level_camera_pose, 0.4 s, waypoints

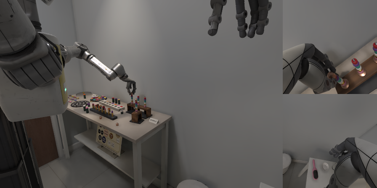R 198 -40 359, 0 100 0, 91 0 42, 104, tips 9 -10 133, 25 112 135, 7 113 135, -11 113 131. L -90 329 1195, 0 100 -1, -69 0 -72, 13, tips 16 -36 133, 26 -65 136, 6 -65 135, -11 -46 60. Base. Camera 1298, -1 27 96, 100 2 0
R550490340500600500591500542104t500500500i500500500m500500500r500500500 L477582549500600499431500428013t500500500i500500500m500500500r500500500 B500500500

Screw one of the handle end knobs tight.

L478582548501600500510500400021t499503500i500494500m500495500r500502505
